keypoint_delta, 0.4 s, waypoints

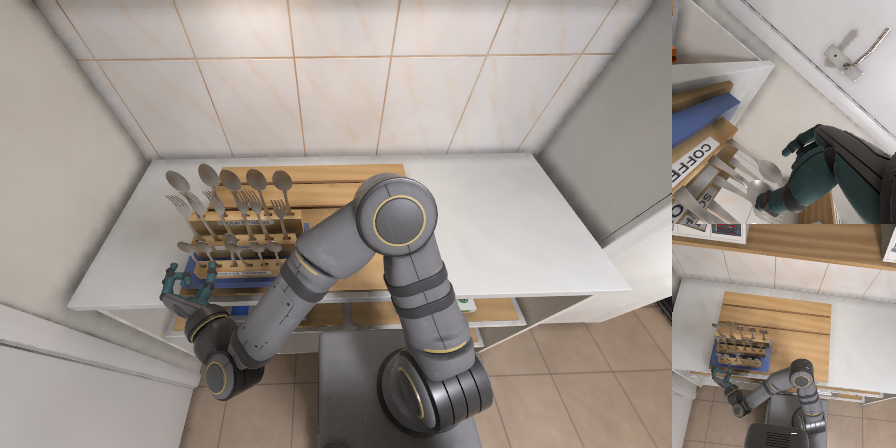R -271 450 235, -11 11 99, -99 -11 -10, 37, tips 13 6 105, 13 74 105, 5 37 62. Base. Head -2 53. Camera 595, 0 80 60, 100 0 0

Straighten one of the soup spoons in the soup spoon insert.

R479402525524566473565564496t500511500i500487500m500500500
